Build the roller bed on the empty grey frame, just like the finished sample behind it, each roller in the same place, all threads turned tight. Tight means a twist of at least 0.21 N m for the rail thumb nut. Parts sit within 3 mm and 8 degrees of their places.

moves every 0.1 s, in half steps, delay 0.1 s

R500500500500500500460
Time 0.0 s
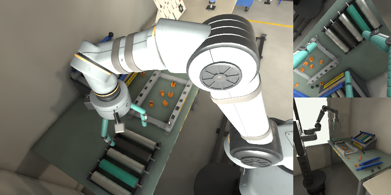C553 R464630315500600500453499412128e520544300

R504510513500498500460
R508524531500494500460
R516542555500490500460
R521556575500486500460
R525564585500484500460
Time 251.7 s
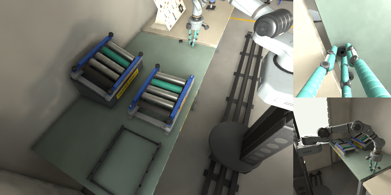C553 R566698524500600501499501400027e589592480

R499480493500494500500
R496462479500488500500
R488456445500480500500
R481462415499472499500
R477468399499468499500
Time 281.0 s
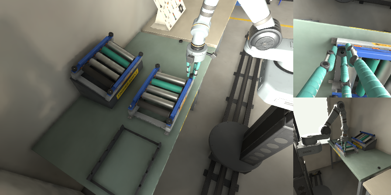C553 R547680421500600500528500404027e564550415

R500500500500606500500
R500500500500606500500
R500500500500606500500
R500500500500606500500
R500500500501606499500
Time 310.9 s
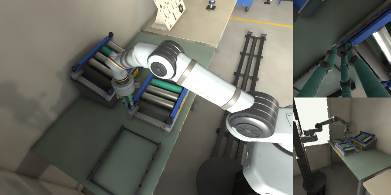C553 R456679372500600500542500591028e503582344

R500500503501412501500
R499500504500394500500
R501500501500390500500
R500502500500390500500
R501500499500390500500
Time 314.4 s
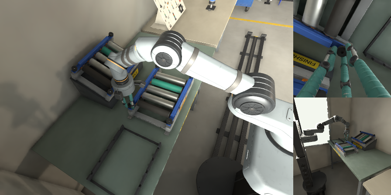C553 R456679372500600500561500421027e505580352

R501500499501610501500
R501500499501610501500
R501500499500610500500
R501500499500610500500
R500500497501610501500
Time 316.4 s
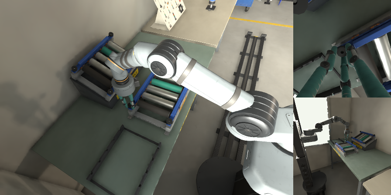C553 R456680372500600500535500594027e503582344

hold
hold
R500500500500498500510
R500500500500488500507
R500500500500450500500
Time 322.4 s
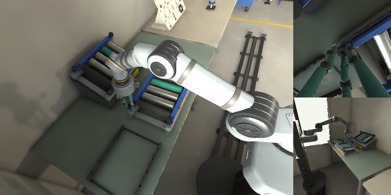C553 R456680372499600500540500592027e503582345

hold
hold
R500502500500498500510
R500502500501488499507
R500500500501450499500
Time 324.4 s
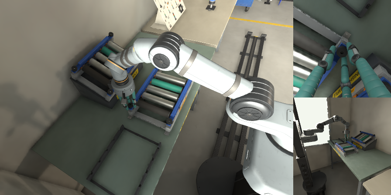C553 R456680372500600501441501419034e504579350

R500500500499390499500
R501500501499392499500
R500500500499392499500
R500500500500392500500
R500500500500390500500
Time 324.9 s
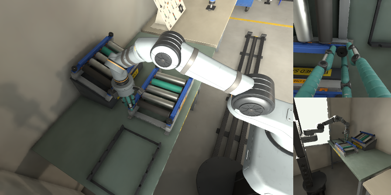C553 R456680372500600500540500409034e505580352

R500500500499390499500
R500500500499392499500
R500502500500392500500
R500500500500390500500
R500500500500398500486
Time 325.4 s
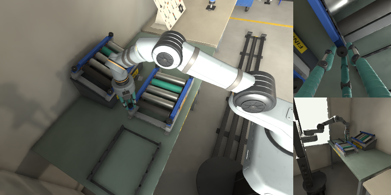C553 R456680372500600500599500488034e506581353

R500500500500438500500
R500500500500488500500
R501500499500546500500
R501500499500588500500
R501500499500606500492
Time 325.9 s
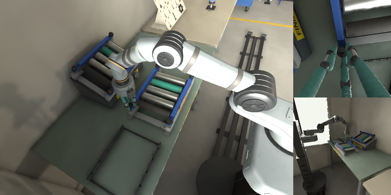C553 R456680372499600501600501502027e506581353

R501500499500610500500
R500500497500608500500
R500500497499608501500
R500500497499610501500
R499500499500610500500
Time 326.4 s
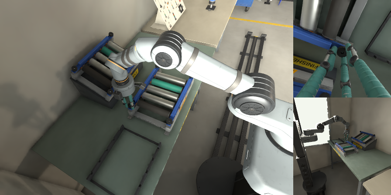C553 R456680372500600500553500415027e505580352

R499500499500608500500
R499500499501610501500
R499500499501610501500
R499500499500608503500
R499500499500608503500
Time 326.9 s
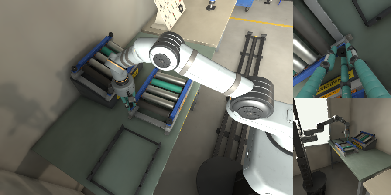C553 R456680372500600500454500411027e504580351

R499500499501610501500
R499500499501610501500
R499500499501608501500
R499500501501608501500
R499500501501610501500
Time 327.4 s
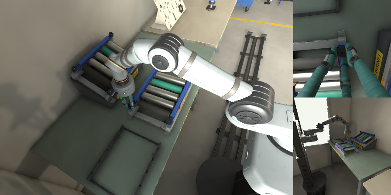C553 R456680372500600500400500494027e503580349

R500500500501610501500
R500500500501610501500
R500500500501608501500
R500500500500604500500
R500500500500586500500
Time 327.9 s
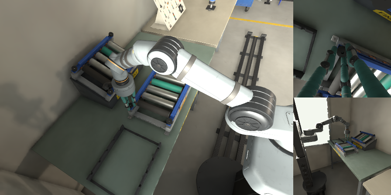C553 R456680372500600500444500583027e503581347

R500500500500566500500
R500500500500558500500
R500500500500550500500
R500500500500530500500
R500500500500510500500
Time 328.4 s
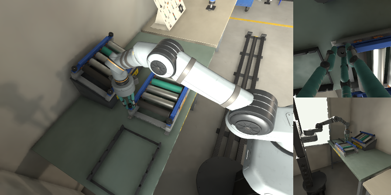C553 R456680372500600500499500600027e503582345

hold
hold
R500500500500522500500
R500500500500546500500
R500500500500554500500
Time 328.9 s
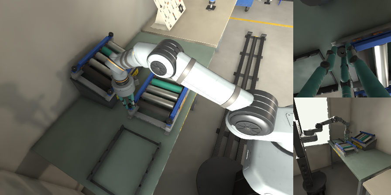C553 R456680372500600500512500599027e503582345

R501500499500550500500
R501500499500532500500
hold
hold
R501500499500502500510
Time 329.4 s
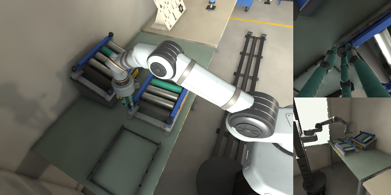C553 R456680372499600500539500592027e503583344

R501500499500502500507
hold
hold
R499496501
R500478500
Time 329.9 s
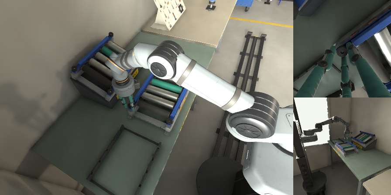C553 R456680372499600500540500592034e503583344

R506456497500500500540
R524434487501500499540
R541422479501500499540
R553418471499500499540
R560422467e550418471
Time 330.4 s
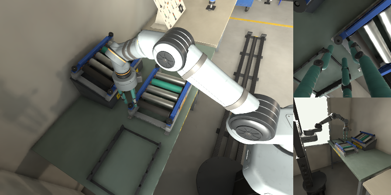C553 R462665369499600501540500592052e508571340

R558428468
R551438472
R538456479
R526474486
R511490494
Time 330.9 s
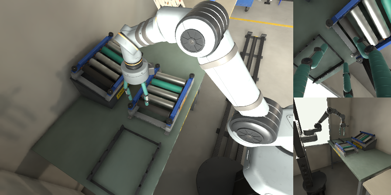C553 R475648362499600500540500592080e520553332

hold
hold
hold
hold
hold
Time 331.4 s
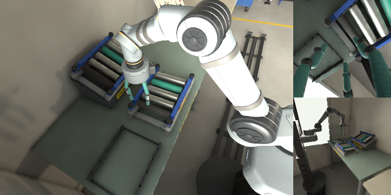C553 R476648361500600500540500592080e521552331

hold
hold
hold
hold
hold
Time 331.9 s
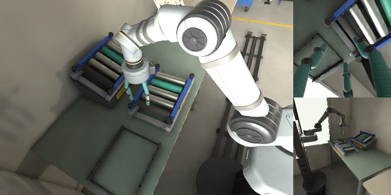C553 R476648361500600500540500592080e521552331

done
